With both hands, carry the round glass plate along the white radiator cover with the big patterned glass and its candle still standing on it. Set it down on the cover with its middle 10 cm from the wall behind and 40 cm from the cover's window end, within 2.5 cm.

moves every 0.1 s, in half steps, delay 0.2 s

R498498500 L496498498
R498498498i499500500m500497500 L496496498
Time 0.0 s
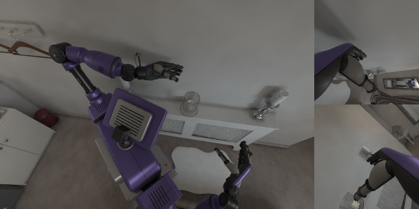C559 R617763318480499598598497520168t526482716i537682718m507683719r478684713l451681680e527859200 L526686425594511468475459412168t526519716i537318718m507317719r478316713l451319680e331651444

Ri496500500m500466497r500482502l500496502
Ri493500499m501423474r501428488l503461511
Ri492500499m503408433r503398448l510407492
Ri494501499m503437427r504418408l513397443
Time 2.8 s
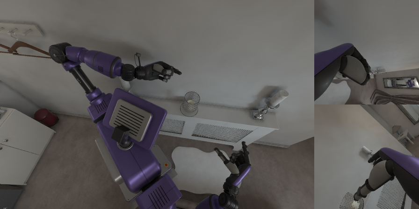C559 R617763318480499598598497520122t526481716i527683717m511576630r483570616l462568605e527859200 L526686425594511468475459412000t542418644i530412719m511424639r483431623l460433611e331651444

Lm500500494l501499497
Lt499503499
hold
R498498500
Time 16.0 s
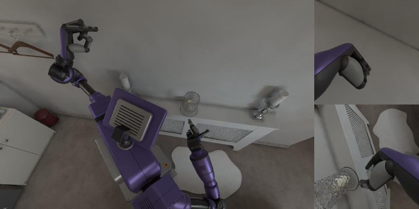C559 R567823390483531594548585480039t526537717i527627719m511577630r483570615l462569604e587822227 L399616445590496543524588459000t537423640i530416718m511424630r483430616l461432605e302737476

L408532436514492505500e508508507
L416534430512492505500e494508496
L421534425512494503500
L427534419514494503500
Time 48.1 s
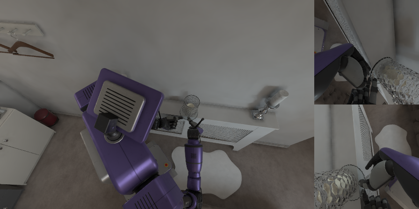C559 R570836400477550584566571476039t529537718i527627719m511577630r483570615l462569604e547813233 L544838411598511517516407468000t537423640i530416718m511424630r483430616l461432605e374820429

R496502464510486493500t491506499 L498496498
R498504470510486493500
R499504480510486493500t491504498
R499504486508488495500t491503498
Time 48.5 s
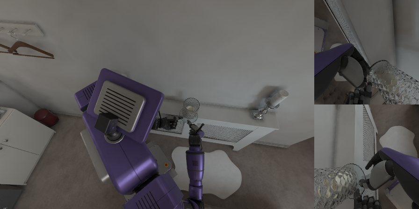C559 R569836395471545585571569487038t528538718i527627719m511577630r483570615l462569604e548812220 L544837411598511517516407468000t537423640i530416718m511424630r483430616l461432605e375820429

hold
Rt493500500
Rt497500500
R498500494t498499500
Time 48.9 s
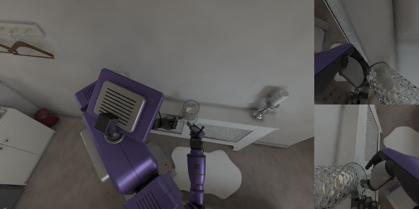C559 R569836394468542585573568493037t523539717i527627719m511577630r483570615l462569604e548811216 L544837411598511517516407468000t537423640i530416718m511424630r483430616l461432605e375820429

Rt499498500
hold
Rt499499500 Li500501500
L498498498
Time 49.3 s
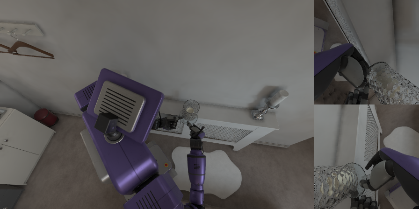C559 R569836393468542585573568493039t525537718i527627719m511577630r483570615l462569604e548811216 L545837411598511517516407468000t537423640i530416718m511424630r483430616l461432605e375820429

Rt499499500
Li500501500
Rt498499500 Li500502499
Li500501500
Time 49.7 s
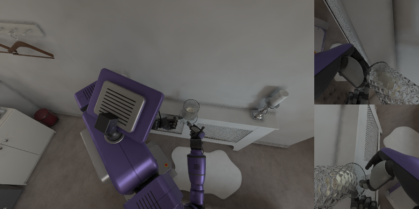C559 R569836393468542585573568493041t527535718i527627719m511577630r483570615l462569604e548811216 L545837411598511517516407468000t537423640i530416718m511424630r483430616l461432605e375820429

Rt498500500
hold
R498502502506494494500
R501502508515484491500t498501500 L498498500i500502499
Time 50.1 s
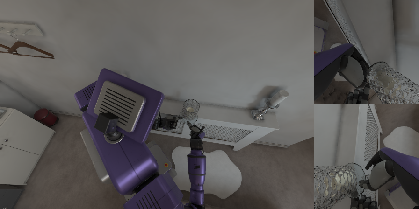C559 R569836393468542585573568494042t528534718i527627719m511577630r483570615l462569604e548811215 L545837411598511517516407468000t537423640i530416718m511424630r483430616l461432605e375820429

R505500510521478487500 Li500503499
R509496511523476487500 Li500504499
R507492508523478487500t499502500 L498498500
R506490506523480487500e537470484 Li500501500
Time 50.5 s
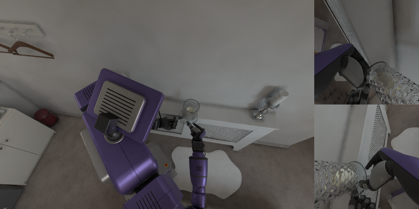C559 R569835396458534584577562514042t527534718i527627719m511577630r483570615l462569604e551808210 L545837412598511517516407468000t537423640i530417718m511424630r483430616l461432605e375820429

R504490506525482488500t500502500e541468491 Li500499500
R506490506525482490500e546464497
R504494506525482490500e556458506 Li500502500
R503492508525482488500 Li499498501
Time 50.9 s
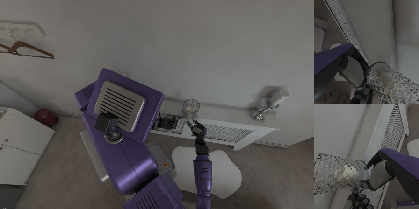C559 R569833399447522582578551537040t527536718i527627719m511577630r483570615l462569604e558801205 L545837412598511517516407468000t537423640i530416718m511424630r483430616l461432605e375820429

R508496505519488489500t500501499 L498496498i500501500
R510496499511496491500 L498492498
R504492498505500490500t499501499 L498490498
R502490498t498501500 L498490498
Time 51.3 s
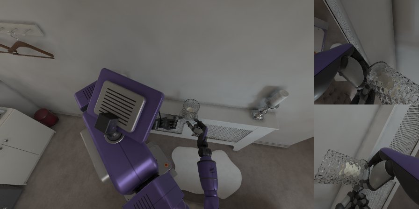C559 R570833400440514579576539552040t528536718i526628719m511577630r483570615l462569604e569791205 L545836412598511517516407468000t537423640i530415718m511424630r483430616l461432605e375820429

R502488498t496501500i501498500 L498490498i500504499
R500486498 L498490500
R500482498i502497500 L498490500i501507498
R500480500t496501500 L498486500i501508497
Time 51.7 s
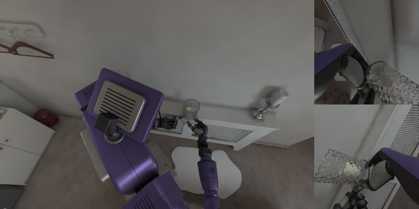C559 R570832400440515579577539551040t528536718i525629720m511577630r483570615l462569604e569792205 L545835412598511517516407468000t537423640i529412719m511424630r483430616l461432605e375820429

R500482500504500494500 L498484500i501509497
R498482498 L498486500i501509497
R498482498t495502499i502497500 L498486500i501509497
R498482498 L496486500i502511497e521496517
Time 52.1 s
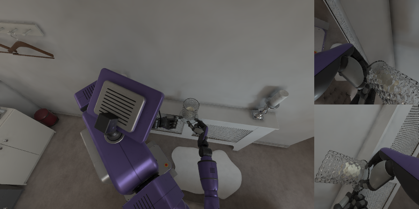C559 R570830400440515579577538551040t528536718i526628720m511577630r483570615l462569604e568792204 L545834412598511517517407468000t537423640i529409720m511424630r483430616l461432605e376820429

Rt494502499 L496486500i502515495e521494521
Ri502495499 Li503517494
Rt493502499 L498490502i503517494
hold
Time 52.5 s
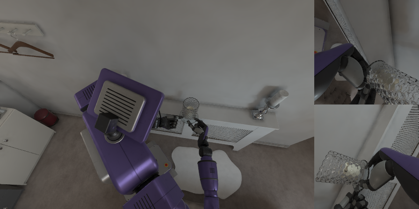C559 R570829400440515579577539551040t530536718i525629720m511577630r483570615l462569604e568793204 L545833411598512517517407468000t537423640i529411719m511424630r483430616l461432605e377820431

Rt490503499i503495500
Rt489503499
R498492498
Rt488503499
Rt488503499i503494500
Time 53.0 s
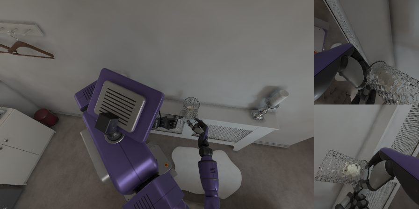C559 R570829400440514579576540551040t530536718i526628719m511577630r483570615l462569604e569792204 L545833412598512517517407468000t537423640i530415718m511424630r483430616l461432605e377819431

Rt488503499
Rt488503499i503494499
hold
Rt489503499
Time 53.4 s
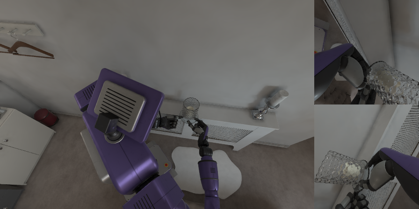C559 R570829400440514579576540551040t527536718i526628720m511577630r483570615l462569604e569792204 L545833412598511517517407468000t537423640i530415718m511424630r483430616l461432605e377819431

Rt490503499
Rt491503499
Rt492502499i502495500
R498490498t493502500 L498486500i502510497
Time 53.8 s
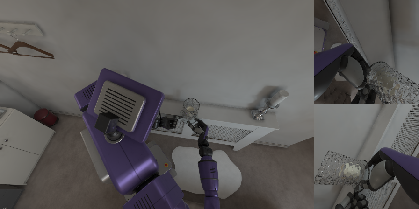C559 R570829400440514579576540551040t525536718i527627719m511577630r483570615l462569604e569792204 L545833412598511517516407468000t537423640i530416718m511424630r483430616l461432605e377819431

R498488498t494502500 L498484500
R498488498 L498482500i502511496
R496488498t495502499 L498482502i502515495
Ri502495499 L498484502i503518494
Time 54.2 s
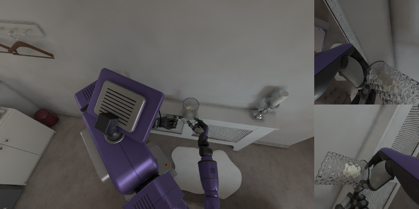C559 R571828400440515579577539551040t527535718i526627720m511577630r483570615l462569604e568792204 L545833411598512517517407468000t537423640i529410720m511424630r483430616l461432605e377820431

Rt493501499 Li503519493
R496492498505500492500 Li503518493
Li503519493
Rt493502500 Li503519493
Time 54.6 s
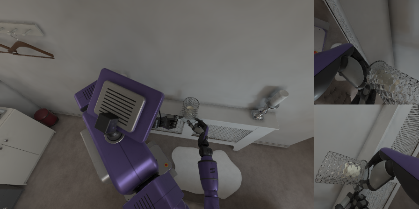C559 R570828400441515579577539550041t528535718i526627719m511577630r483570615l462569604e568793204 L545832411598512517517407468000t537423640i529412719m511424630r483430616l461432605e378819432

Li503520493
Li504520492
hold
Rt492502499
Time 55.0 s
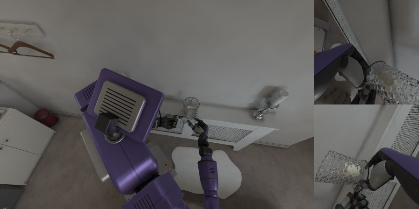C559 R570828400440515579577540550041t529534719i526627719m511577630r483570615l462569604e568793204 L545832412598512517517407468000t537423640i530415718m511424630r483430616l461432605e378819432

Li502520492
Ri502496500 Li502521491
hold
R502494496 L500486498
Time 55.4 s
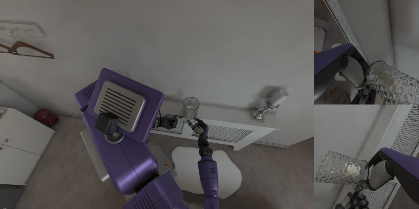C559 R570828400440515579577540551041t530535718i526627719m511577630r483570615l462569604e568793204 L545832412598512517517407468000t537423640i530414719m511424630r483430616l461432605e378819432

R506492494 L504484494i504522491
R515492491t491502499 L514484493i504523491
R523492489 L523484491
R531494490 L533484490500500498500i503522491
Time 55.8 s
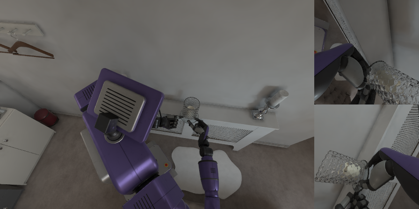C559 R572827400440514579577540551041t530534718i526627719m511577630r483570615l462569604e570791204 L546832411598512517517407468000t537423640i531415718m511424630r483430616l461432605e380820431

R537492488505498490500 L539486488
R539492488t492503500 L543490487i497517492
R541490489e559438522 L543492487i496515493
R545492489t494502500e535464520 L543492487i495514493e565488516
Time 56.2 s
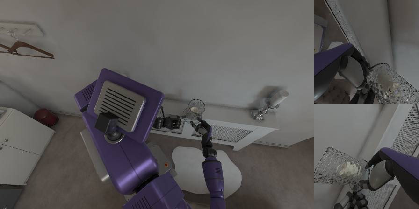C559 R580827398440513579576539552040t526535718i526627719m511577630r483570615l462569604e579781203 L555830409598511518516406469000t537424641i539423716m511424630r483430616l461432605e388821429

R549492489e509496517 L545492489i494513494e572480531
R553496487t496502500 L549492489498502500500i497512494e569484518
R559496486 L557492486i501513495
R569494482503502492500t494501499 L567490482498502500500
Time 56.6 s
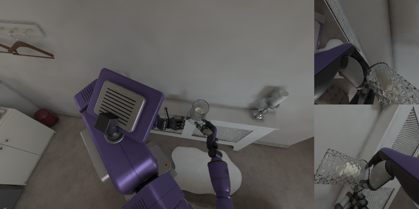C559 R591827396439514578576539552040t528535719i526627719m511577630r483570615l462569604e582776203 L566831407598510518516406469000t537423641i530418717m511424630r483430616l461432605e400819430

R579492481t493501499 L577490483498502498500
R583494481 L583490483496502498500
R585494481 L583490483496504500500i502520492e595468512
R585494481t491501499 L583490483496504500500i503520492e601458523
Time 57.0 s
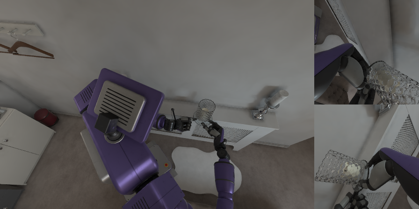C559 R608827392440515578576540551041t530535719i526627719m511577630r483570615l462569604e579781205 L583831404598509518514406470000t537423640i529413719m511424630r483430616l461432605e415818425

R587496482 L587490484496504500500i503521492e606446533
R589494482 L589490484i503521492e613430545
R591492482 L589488486496506502500e606432531
R589494484t490501499 L589488488494506502500i503521492
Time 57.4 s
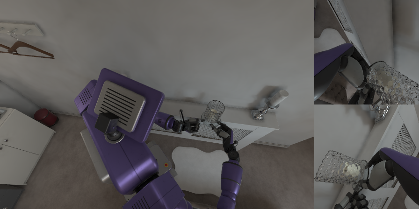C559 R628827388439514578576540552041t531535718i526627719m511577630r483570615l462569604e579783210 L602831400598508518513405472000t537423640i530415718m511424630r483430616l461432605e436809430

R587494484 L585488483494506502500
R583494485t490501499 L581490485494506502500i502516493
R581492485 L579490487494506500500
R575492487 L573488489
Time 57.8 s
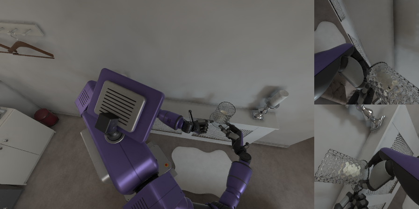C559 R648827385439514578576539552041t530535718i526627719m511577630r483570615l462569604e582782221 L622831396598508516512404475000t537423641i530416718m511424630r483430616l461432605e452801425

R569490486t490501500 L567488488496504500500e571446493
R563492488t490502500 L559488488e575428513
R557494490 L555488491496506502500e573424517
R549494491 L546490495496506502500i503520492e563430512
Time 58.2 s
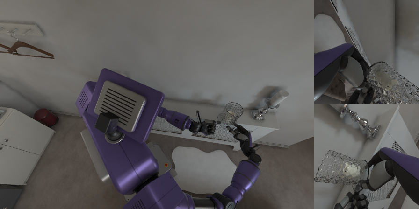C559 R664827383439514578576539552041t529534718i526627719m511577630r483570615l462569604e586779232 L638831394599506516510403477000t537423640i530415718m511424630r483430616l461432605e465792422

R539494492 L538492494496506502500e554436505
R528498494t490502499 L528496496e548442503
R520502495 L520500499i504522491e540450503
R510504497 L512502501498504504500e532462500
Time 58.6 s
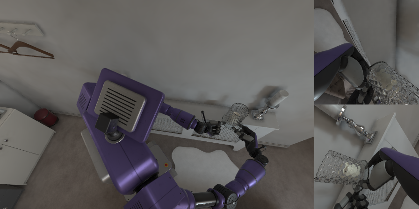C559 R674828381439514578576539552041t529535719i526627719m511577630r483570615l462569604e590774244 L648832392599506514509403479000t537423640i530414719m511424630r483430616l461432605e475780423

R502502498 L504502500e522470499
R496500498 L498502500i504522491e518476499
R492502495 L496502500e516478497
R490500495500502494500i501497500 L496506500i504522491e516480495
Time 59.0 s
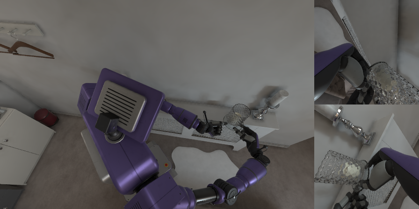C559 R677831381439514578576539552041t528534718i526626719m511577630r483570615l462569604e591772250 L651835392599507513509402480000t537423640i530415718m511424630r483430616l461432605e479775424

R492496495498502498500 L496506500e516482495
R492492493496504500500 L494506500e516482493
R492494493496504502500t495502499 L494506500e515484491
R493496492494502506500t497502500i501498500 L494508500i502515493
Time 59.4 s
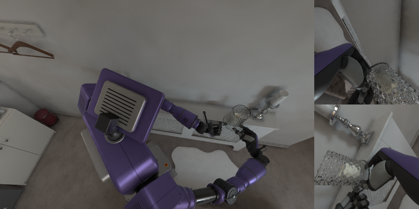C559 R676832382440514579575543550040t524535718i527626719m511577630r483570615l462569604e591772248 L651838393599507513509402480000t537423641i531421716m511424630r483430616l461432605e481773425

R493498492494502506500t499502500 L494508500i502514494
Rt499501500i499500500 Li501511495
R494496494t500501500i499502500 Li501509496
Rt500499500 Li502511495
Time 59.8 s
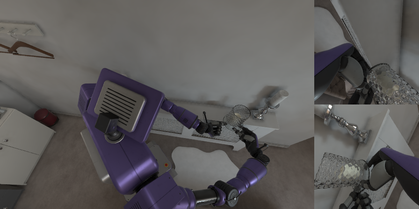C559 R676833381440515579574549547038t524537718i527625719m511577630r483570615l462569604e591772246 L651839393599507512509402480000t537425641i531424715m511424630r483430616l461432605e481772425

Rt501499500 L496502502
Rt501499500 Li501510496
R494492494498500502500 L494500498t500497499i501508496
R497488490493502508500t501499500 L493500492i500507497
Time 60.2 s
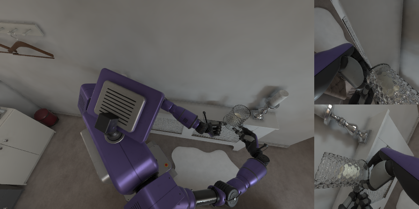C559 R676833381440515579574548547040t525536718i527626720m511577630r483570615l462569604e591772246 L651839393599508512510402480000t537426641i532426714m511424630r483430616l461432605e481772426

R498486476491504509500 L489500481i499502499
R493490449493506510500t501501500 L482498463500500502500i498501500
R486494431496506506500e503498458 L477496450500500504500i499498501
R479492424498506502500 L474488442500500506500i499495502
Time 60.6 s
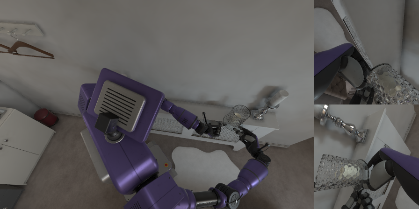C559 R675832377441515580572555542040t526535718i527627720m511577630r483570615l462569604e591772238 L649840389599508512511403480000t537424641i531425715m511424630r483430616l461432605e481773425

R474482432t500501499 L479478447499498508500
R467474454502502496500 L495466454499498510500i499494502
R465470476505500492500 L512464465497498510500
R470476492507500492500 L520466477497498510500
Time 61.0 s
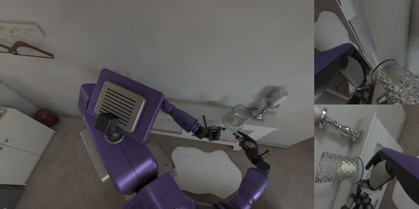C559 R670829364446517582574555538039t527537718i527627720m511577630r483570615l462569604e588772214 L645836378598514512516403480000t537423641i531419717m511424630r483430616l461432605e483771421

R480482501506500494500 L517476491499496510500
R490490507506498496500 L512484501499496508500
R501494516 L509490513500494506500
R508494533504496500500 L512496527498492504500e523466479
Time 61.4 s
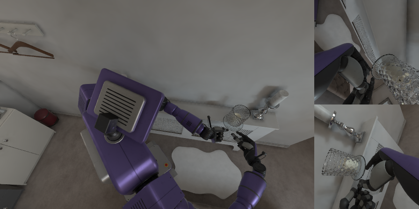C559 R666826363448518583578550538039t526537717i526627719m511577630r483570615l462569604e586773207 L649832376597521515523404482000t537423641i530418717m511424630r483430616l461432605e489766415

R513492547i500502500 L518496539498490504500e529456480
R518492555502498498500 L523492550500490506500
R519494553i500501500 L523494550499488508500i499497501
R519492551 L523494548497488508500i499496501
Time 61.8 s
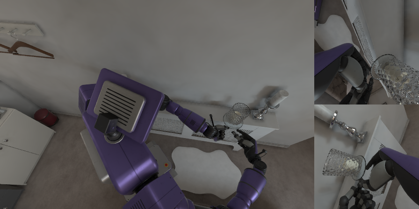C559 R669826371446517583577550540039t527537717i526627719m511577630r483570615l462569604e588774218 L653832383595524521527405485000t537423640i530418717m511424630r483430616l461432605e493759413

R517494545 L519496543498488506500
R512494537 L514496535500490502500i499496501
R506494526 L508496527
R503494514 L505496514500496500500i499494502
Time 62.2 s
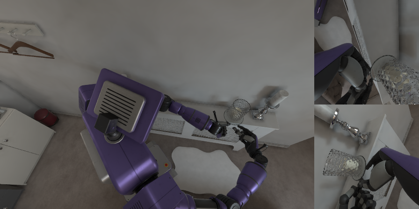C559 R673826380445516582577550541039t527537717i526627719m511577630r483570615l462569604e590773230 L657832392592528528532406488000t537423640i530419717m511424630r483430616l461432605e496755407

R501494508 L501496508
Li499494502
R498496502
hold
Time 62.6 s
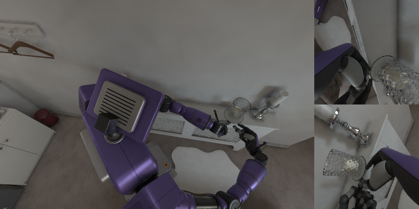C559 R674826382446517583577549540039t527537717i526627719m511577630r483570615l462569604e590773232 L658831393591528530533406489000t537423640i530417718m511424630r483430616l461432605e497754406

Ri500501501 L498500506
R496496498 L496498504
R497494488 L488498495502502500500
R496490470e507492516 L475492484502504500500
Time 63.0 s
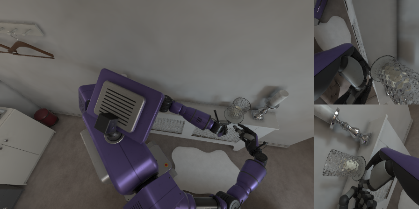C559 R674826382447517583577549540039t527537717i526627720m511577630r483570615l462569604e590773231 L658831393591528530533406489000t537423640i530416718m511424630r483430616l461432605e497754406

R500480442 L456482467500508500500
R503468418i500499499 L439470456500510498500i500502500
R502462408 L427464457500512498500i501503499
R502462414 L428464465500512500500i501503499
